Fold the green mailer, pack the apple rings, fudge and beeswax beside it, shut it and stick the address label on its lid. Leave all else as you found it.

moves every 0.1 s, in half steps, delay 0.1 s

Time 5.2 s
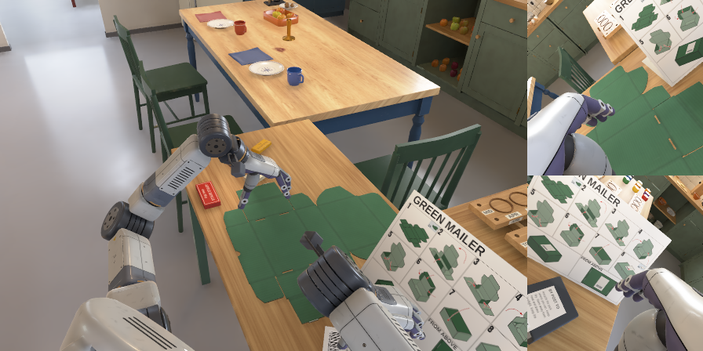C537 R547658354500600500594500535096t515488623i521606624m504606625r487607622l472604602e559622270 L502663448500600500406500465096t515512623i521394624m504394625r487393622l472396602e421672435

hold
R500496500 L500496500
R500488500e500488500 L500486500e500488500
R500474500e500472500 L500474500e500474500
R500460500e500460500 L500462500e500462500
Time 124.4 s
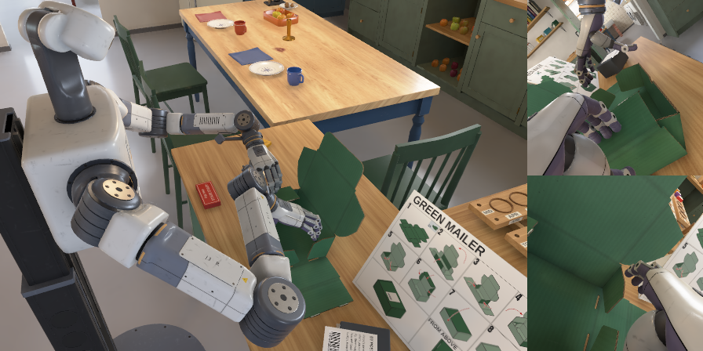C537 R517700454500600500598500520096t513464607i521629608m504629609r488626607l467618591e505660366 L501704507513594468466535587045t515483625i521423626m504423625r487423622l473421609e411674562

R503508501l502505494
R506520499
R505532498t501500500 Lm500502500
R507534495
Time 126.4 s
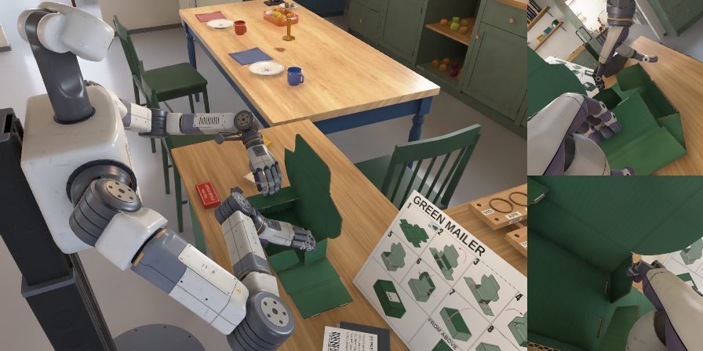C537 R512713451509600502598491519096t515464606i521630607m504628609r488630605l469625583e500666362 L501704507513594468465535587045t515483625i521423626m504423625r487423622l473421609e411675562

hold
Rt494502503
Rt487513510
Rt488522513
Rt489522510
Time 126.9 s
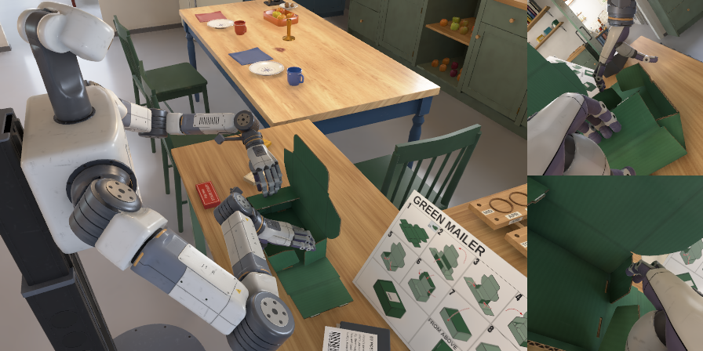C537 R512713451509600502598491519096t506471613i521630607m504628609r488630605l469625583e500666363 L501704507513594468465535587045t515483625i521423626m504423625r487423622l473421609e411675562

Rt496527508
Rt499527506
Rt497528504 Lm500503501
Rt497517502m501499501
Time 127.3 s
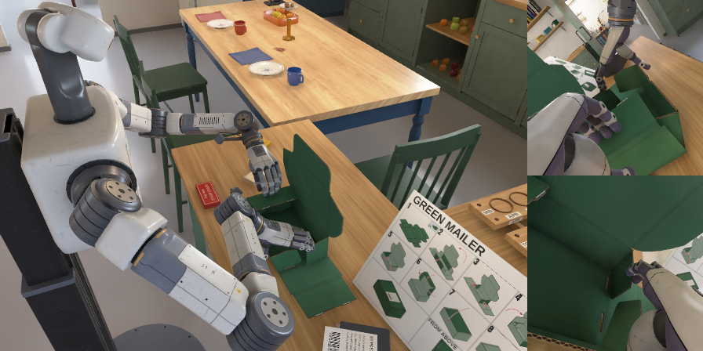C537 R512713450508600501598492519096t499500623i521630607m504625612r488630605l469625583e499666362 L501704507513594468465535587045t515483625i521423626m504423625r487423622l473421609e411675562

Rt498510501m501500500 Lm500503500
Rt500508501
Rt502510501
Rt502511500
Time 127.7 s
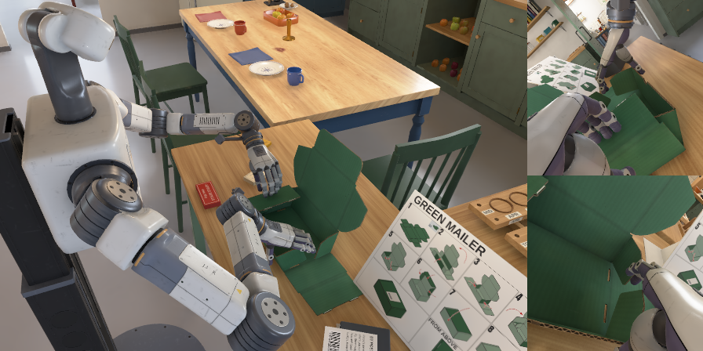C537 R512714450506600501598494519096t496515625i521630607m505625612r488630605l469625583e500666362 L501704507513594468465535587045t515483625i521423626m504423625r487423622l473421609e411675562

Rt502512500
Rt502512499
Rt502511499 Lm501502500
Rt502511498
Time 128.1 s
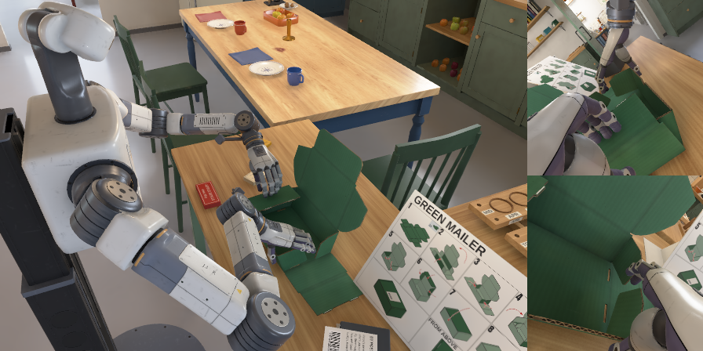C537 R512714450506600501598494519086t499526625i521630607m505625612r488630605l469625583e500666362 L501705507513594468465535587045t515483625i521423626m504423625r487423622l473421609e411675562

Rt503511498
Rt503512497 L500508500
Rt503512497 Lm500502500
Rt504512496
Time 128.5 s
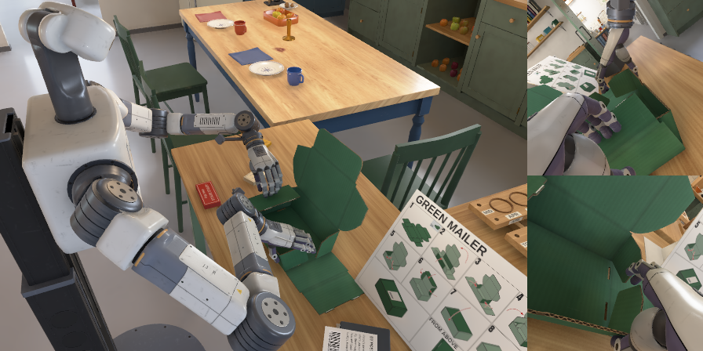C537 R512714450506600501598494519077t500536622i521630607m505625612r488630605l469625583e499666362 L501705507513594468465535587045t515483625i521423626m504424625r487423622l473421609e411675562

Rt504510496
Rm500498501
Rt503506498m499496502 Lm500500501
hold
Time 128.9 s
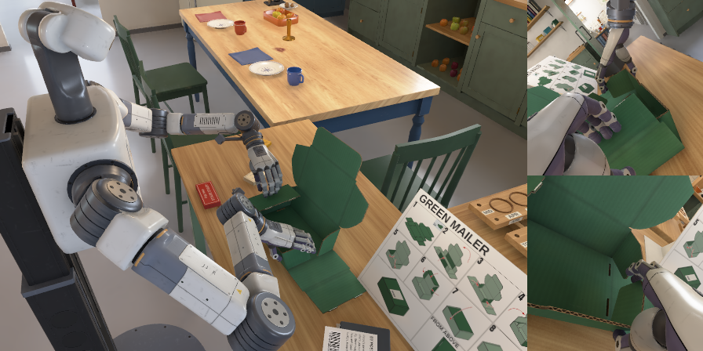C537 R512714450506600501598494519073t501540620i521630607m505627611r488630605l469625583e499666362 L501705508513594468465535587044t515483625i521423626m504424625r487423622l473421609e411675562

hold
Rt502502500m500499501
Rt500499500i500501499m501501499
Rt501497501m501503497 Lm500500501
Rt503495502
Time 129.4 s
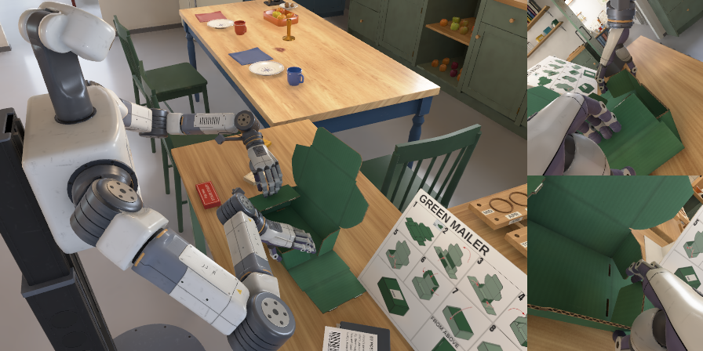C537 R512714450506600501598494519077t500537621i521630607m506628610r488630605l469625583e499666362 L501705508513594468465535587045t515483625i521423626m504424625r487423622l473421609e411675562

Rt499473503m499503498 Lm500499501
Rt506443491
Rt508443488i500499500
Rt511458486m499500500
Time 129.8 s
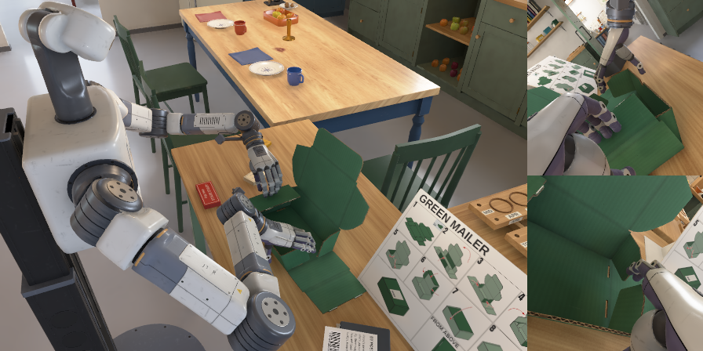C537 R512714451506600501598494519096t503487618i521630606m505631609r488630605l469625583e500666362 L501705508513594468465535587045t515483625i521423626m504423626r487423622l473421609e411675562

Rt509480491 Lm500501500
R500492500t509489494
R500468500t505495497
R507446506499500503500t503496497
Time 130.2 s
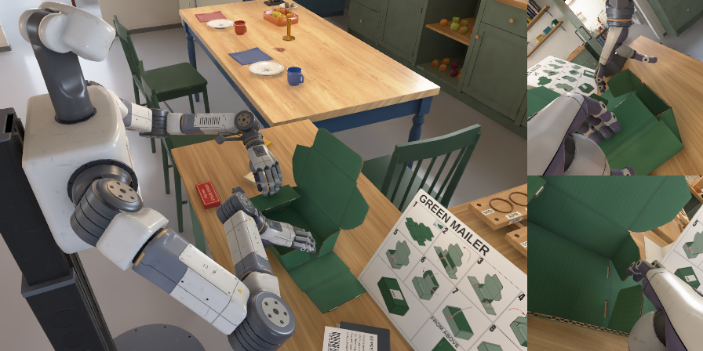C537 R512711451506600501598494519096t514466609i521630606m504631609r488630605l469625583e500666363 L501705508513594468465535587045t515483625i521423626m504423625r487423622l473421609e411675562

R524446516498500505500
R541458528499500507500 Lm501501500
R555474537498500510500e523478533
R560486542498500510500e523480538
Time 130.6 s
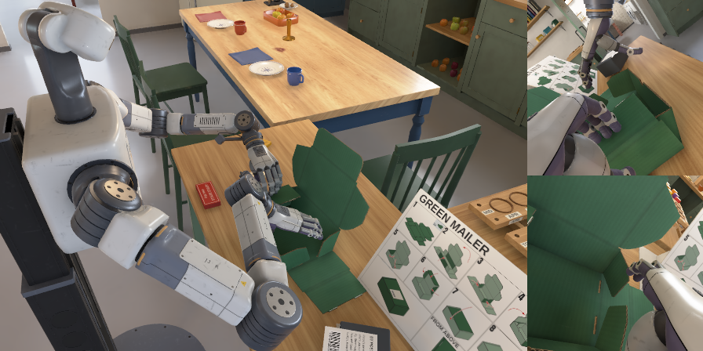C537 R519702455501600500598499519096t515464607i521630606m504631609r488630605l469625583e504661367 L501705508513594468465535587045t515483625i521423626m504423625r487423622l473421609e411674562

R560492542498500510500e519486540
R548494536500502509500e515490535
R528494520
hold
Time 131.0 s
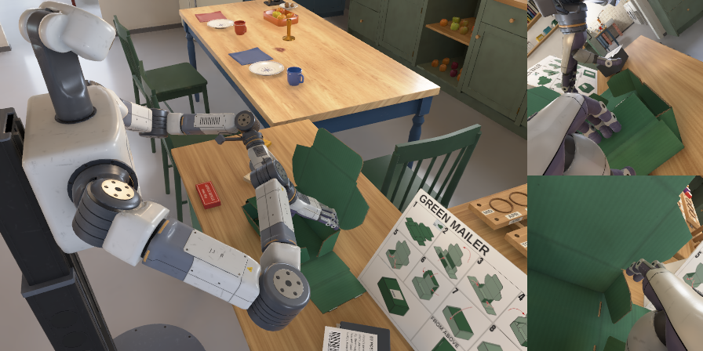C537 R528701462495600499598505519096t515464607i521630606m504631609r488630605l469625583e508659374 L501705508513594468465535587045t515483625i521423626m504422625r487423622l473421609e411674562

hold
Lm500502501
hold
hold
hold
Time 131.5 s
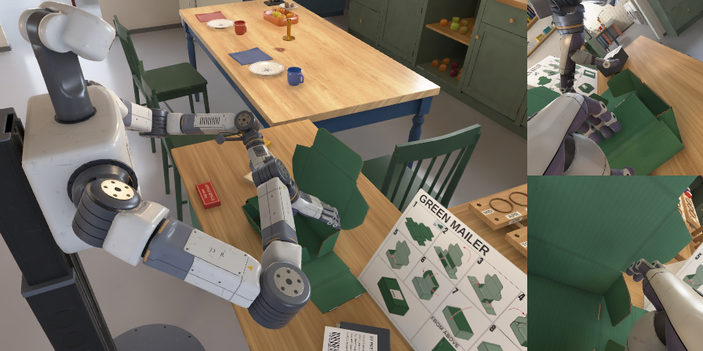C537 R528701462495600499598505519096t515464607i521630606m504631609r488630605l469625583e508659374 L501705508513594468465535587045t515483625i521423626m504423626r487423622l473421609e411674562

R501502497 Lm500502500
hold
R500502500
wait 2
R498512495
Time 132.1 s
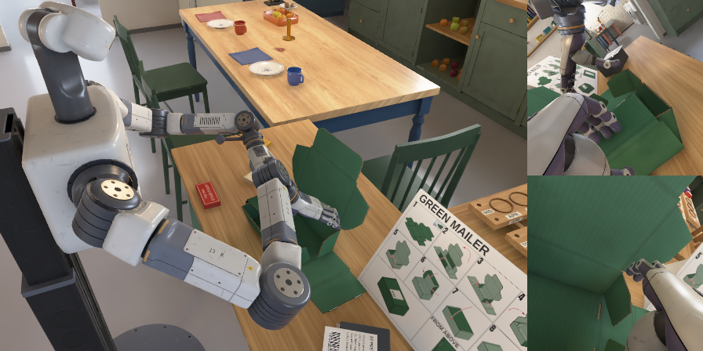C537 R528701462495600499598505519096t515464607i521630606m504631609r488630605l469625583e507659374 L501705508513594468465535587045t515483625i521423626m504423625r487423622l473421609e411674562

R495524489
R494528487
R496526491
R498522495
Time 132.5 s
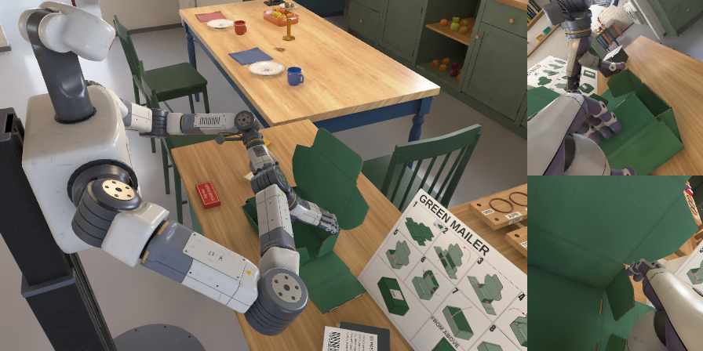C537 R527706460495600499598505519096t515464607i521630606m504631609r488630605l469625583e506661372 L501705507513594468465535587045t515483625i521423626m504423625r487423622l473421609e411674562

R499520498 Lm500501500
R499514498
R495514498m500499500
R489512496
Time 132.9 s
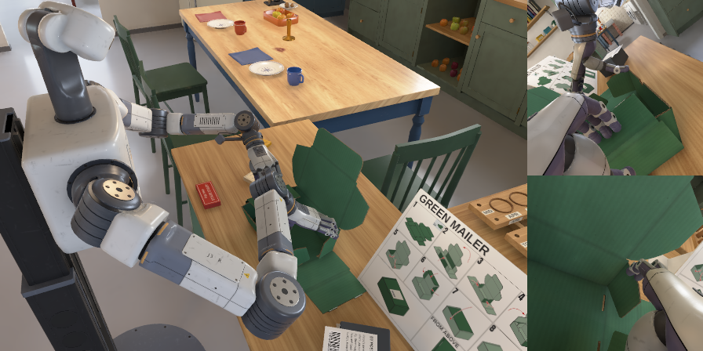C537 R527708459496600500598504519096t515464607i521630606m504633606r488630605l469625583e505662371 L501705508513594468465535587045t515483625i521423626m504423625r487423622l473421609e411674562

R486512493m500496502
R483512490 Lm500502500
R482512488m499492505
R482514488
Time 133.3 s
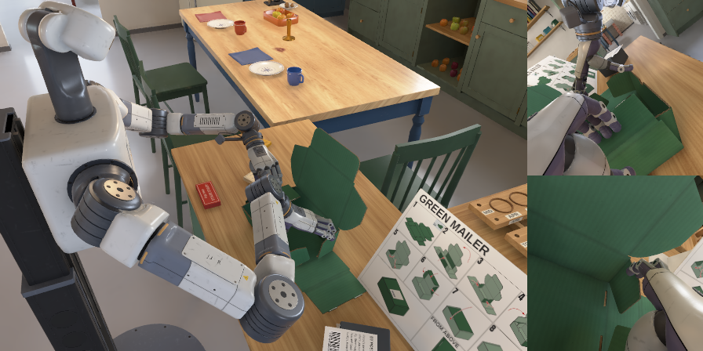C537 R524709458497600500598503519096t515464607i521630606m504635604r488630605l469625583e504663369 L501705508513594468465535587045t515483625i521423626m504423625r487423622l473421609e411675562

R483516490m500491506
R483516490498502505500m500490506
R483514490498504505500
R481512491499506507500m500490506
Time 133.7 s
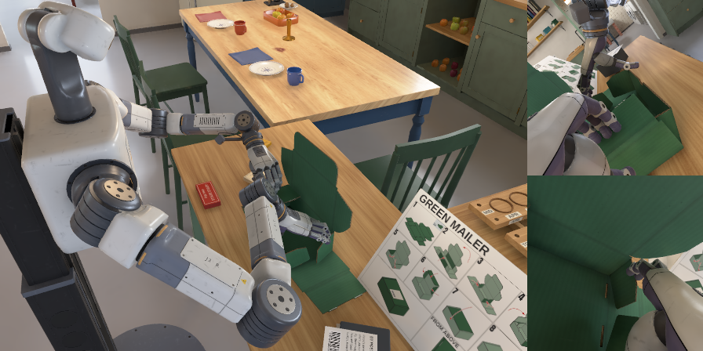C537 R521710456498600500598502517096t515464607i521630606m505632606r488630605l469625583e503664368 L501705508513594468465535587045t515483625i521423626m504423625r487423622l473421609e411675562

R480510489499508507500
R478510490499508507500m498490506
R478510490498508505500m498490506
R479510492498508505500m498490506e499504503
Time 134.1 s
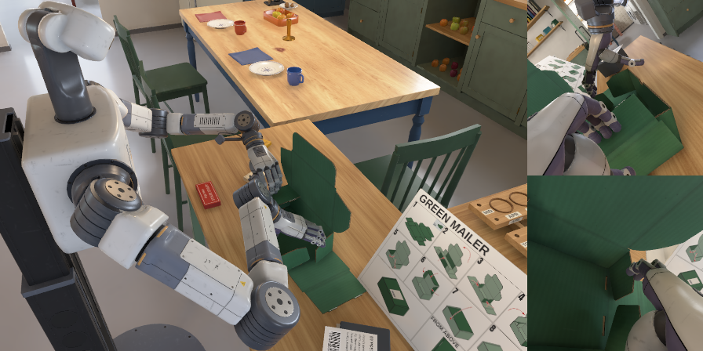C537 R517711454497600500599503512096t515464607i521630606m504625611r488630605l469625583e502666368 L501705507513594468465535587045t515483625i521423626m504423625r487423622l473421609e411675562

R485502496500508504500m500502499e502500504 Lm501502500
R486500497m501507496
R488500498499504503500
R497504499499502498500
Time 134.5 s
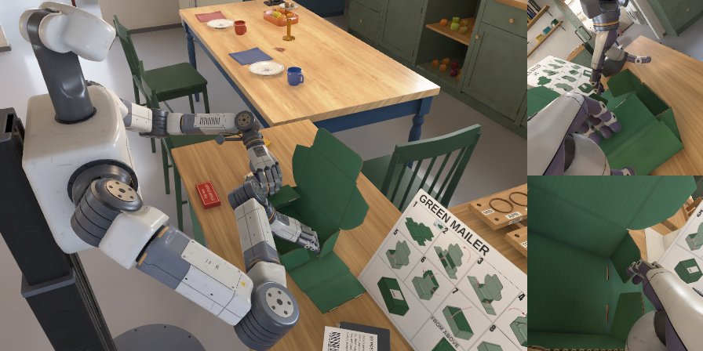C537 R514712453495600500600505508096t515464607i521630606m504629609r488630605l469625583e502666368 L501705508513594468465535587045t515483625i521423626m504423625r487423622l473421609e411675562

R503506501m500502499
R504506500
R503502501499500498500
hold
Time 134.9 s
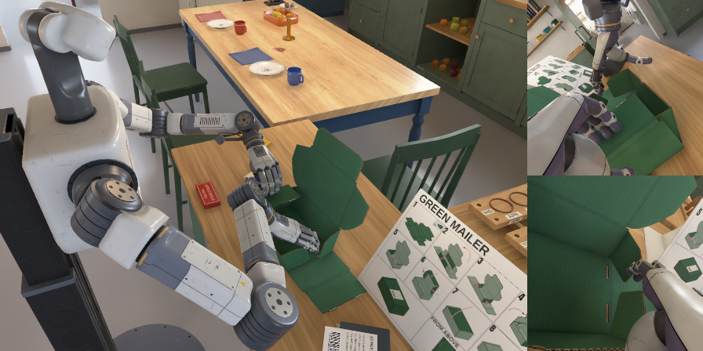C537 R515712453496600500600504508096t515464607i521630606m504630608r488630605l469625583e502667369 L501705507513594468465535587045t515483625i521423626m504423625r487423622l473421609e411675562

Lm500502501
hold
R498486501502496499500
R492460501500492496500
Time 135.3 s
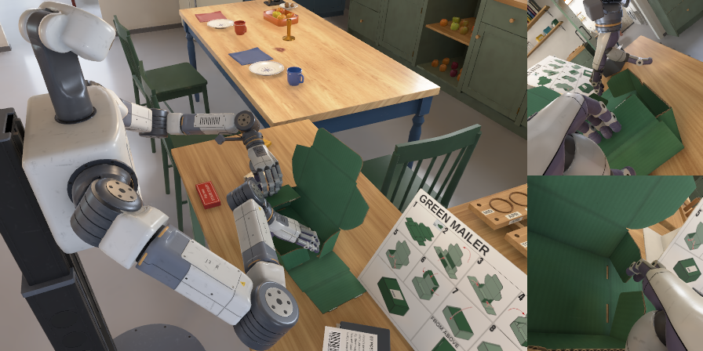C537 R514712454497600500600503509096t515464607i521630606m504630608r488630605l469625583e502666368 L501705508513594468465535587045t515483625i521423626m504423626r487423622l473421609e411675562

R476448506499480498500
R451460513498466505500
R433486512497458512500 Lm500501500
R428510505496458515500e500494489
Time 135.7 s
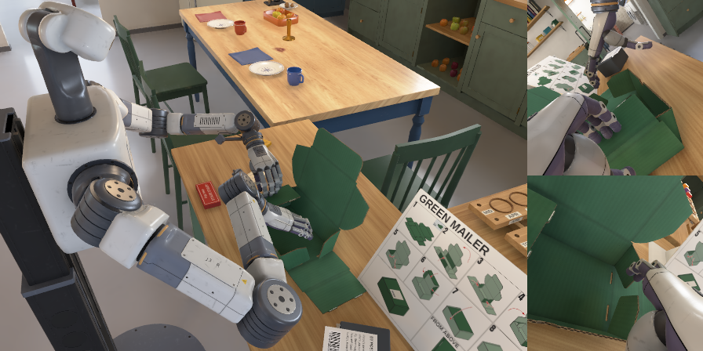C537 R505704455495600498596506529096t515464607i521630606m504630608r488630605l469625583e503664368 L501705508513594468465535587045t515483625i521423626m504423626r487423622l473421609e411675562

R433532492495466513500
R446550480496476511500
R457550475499484507500 Lm499501500
R464530478
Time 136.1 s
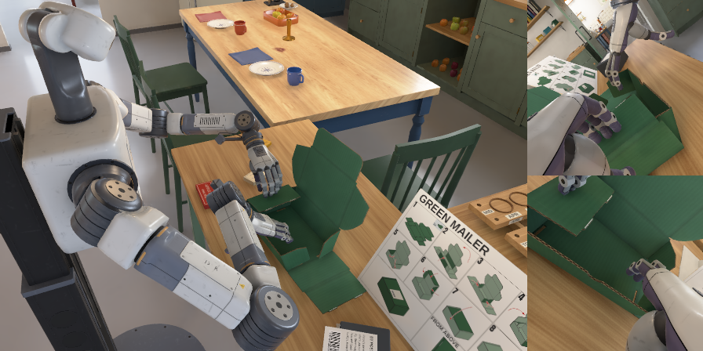C537 R494712452488599494588513546096t515464607i521630606m504630608r488630605l469625583e500665363 L501705507513594468465535587045t515483625i521423626m504423625r487423622l473421609e411675562

R468514486500500500500
R472504497500508500500 Lm500501500
R474502505498512501500
R474502509498514501500
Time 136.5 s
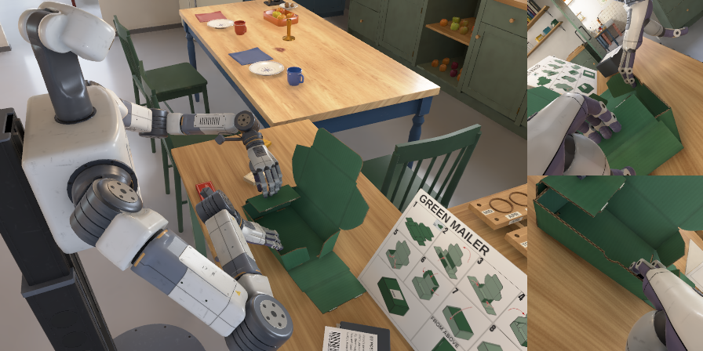C537 R487714451488599494589513543096t515464607i521630606m504631608r488631605l469625583e498669364 L501705507513594468465535587045t515483625i521423626m504423625r487423622l473421609e411675562

R473502512500514500500
R473502512500516500500i500500501e500520535
R476500510500514500500m500499501e499518533
R482500508500510500500i500499501m500498501 L500506500500500500500
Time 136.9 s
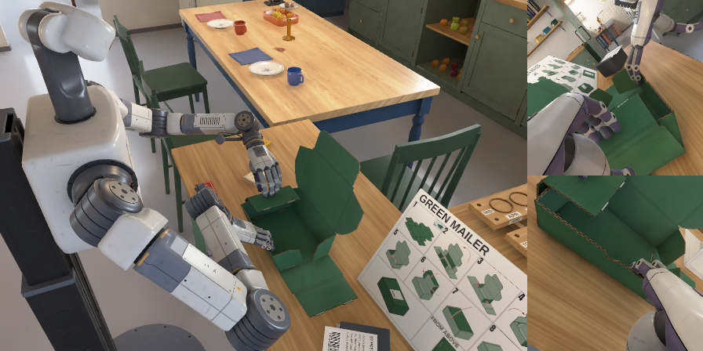C537 R482714453488599496593513534096t515464607i521631607m504631608r488631605l469625583e498673371 L501705507513594468465535587045t515483625i521423626m504424625r487423622l473421609e411675562

R487500506501506502500
Lm500500501
R511488504500502500500
R532468508499500498500 L502506499
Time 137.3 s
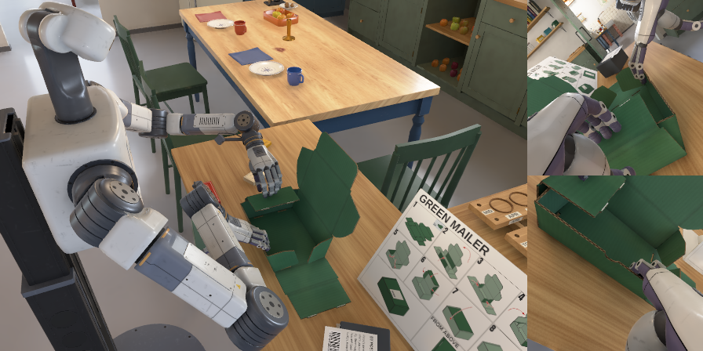C537 R481713454487599496594513531096t515464607i521630607m504630608r488631605l469625583e497675373 L501705507513594467466535587045t515483625i521423626m504424625r487423622l473421609e410675562

R551450513500502496500
R565444515502504495500m500501500 Lm501500500
R576452515502510495500
R584468513501516493500e521468504
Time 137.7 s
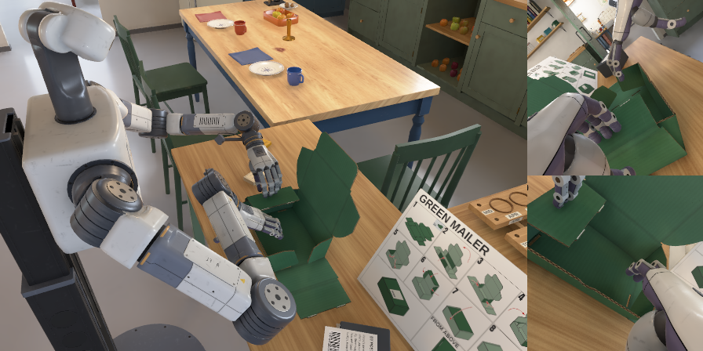C537 R493703457490599497596510528096t515464607i521630607m504630608r488631605l469625583e502669374 L501705508513594467465535587045t515483625i521423626m504423625r487423622l473421609e410675562

R590484507501522493500
R593496499501524493500
R587504490500524496500
R576508484501520497500 Lm499500501
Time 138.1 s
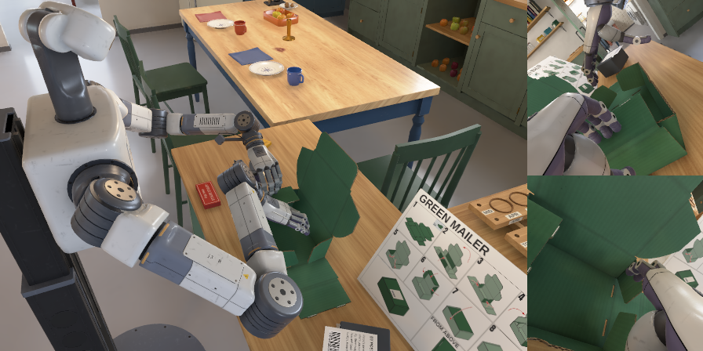C537 R512701457494600499599506512096t515464607i521630607m504631608r488631605l469625583e504665373 L501705508513594468465535587045t515483625i521423626m505423625r487423622l473421609e410675562

R555508487501516497500
R527504492
hold
R500500500
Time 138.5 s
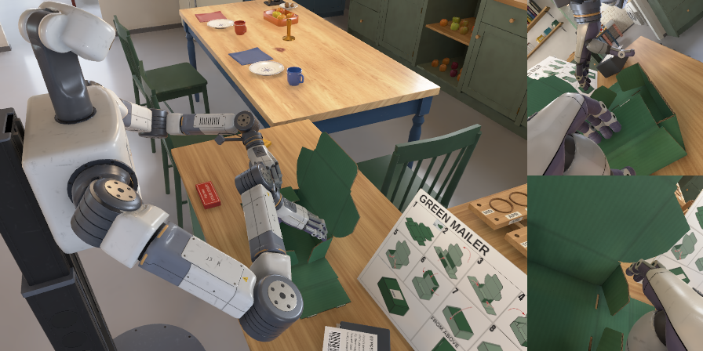C537 R519702455495600500600505505096t515464607i521630607m504631608r488631605l469625583e504664371 L501705507513594467465535587045t515483625i521423626m504423625r487423622l473421609e410675562

hold
R500504500
R505516502500496500500
R510530502500492500500
